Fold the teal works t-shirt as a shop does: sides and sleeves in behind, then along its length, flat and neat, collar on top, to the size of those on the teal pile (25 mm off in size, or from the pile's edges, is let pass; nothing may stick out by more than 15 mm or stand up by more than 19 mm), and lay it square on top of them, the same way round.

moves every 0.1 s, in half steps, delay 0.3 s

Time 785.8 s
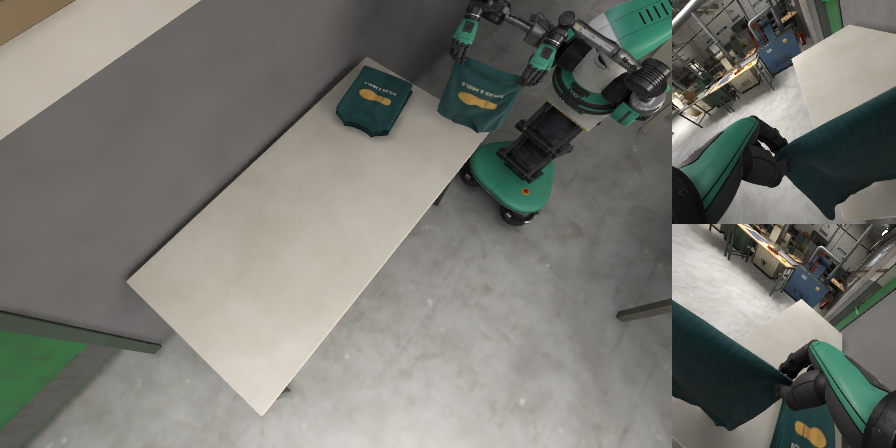C566 R627767547503599487454490412004t516539624i522559626m504558626r488550622l472553609e678774625 L681766519484599496546511588003t516458622i521438626m504440625r488447622l472444609e764732486

B488464499
B489469498
B491474498
B493480499
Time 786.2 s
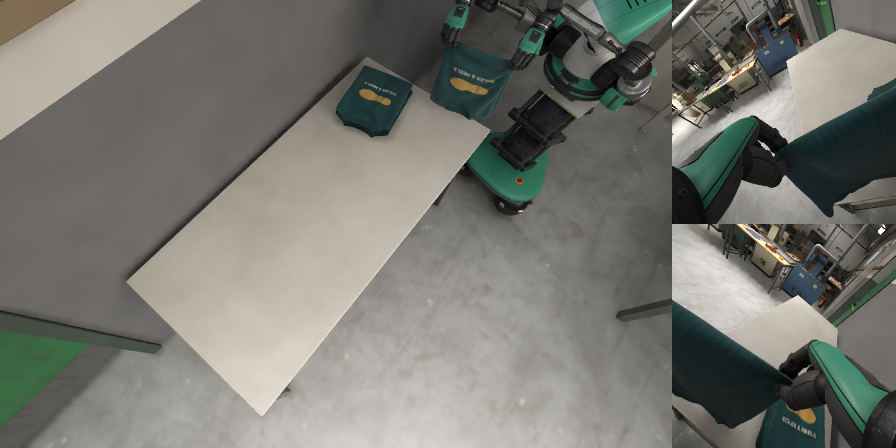C566 R622767566503599486453489412004t516539624i522559626m504558626r488550622l472553609e673774643 L676766538484599496547511588003t516458622i521438626m504440625r488447622l472444609e758732504

B495487500
B497494500
hold
hold
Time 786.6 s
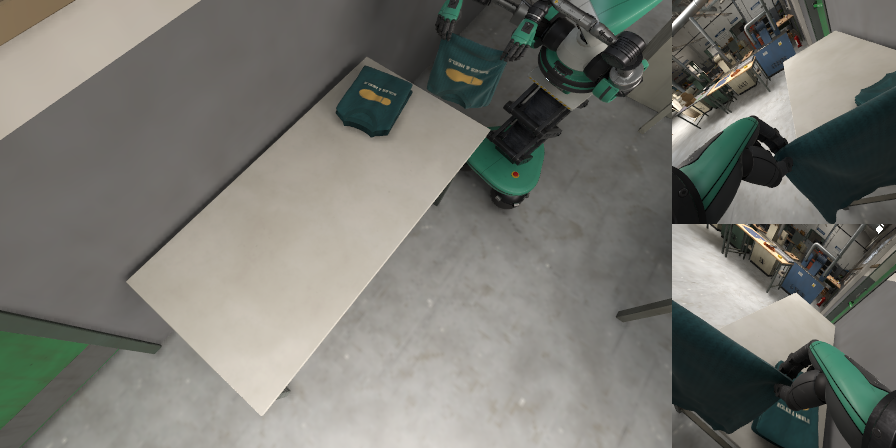C566 R619767576503599486453489412004t516539624i522559626m504558626r488550622l472553609e671774653 L672766548484599496547511588003t516458622i521438626m504440625r488447622l472444609e755732513

hold
hold
hold
hold
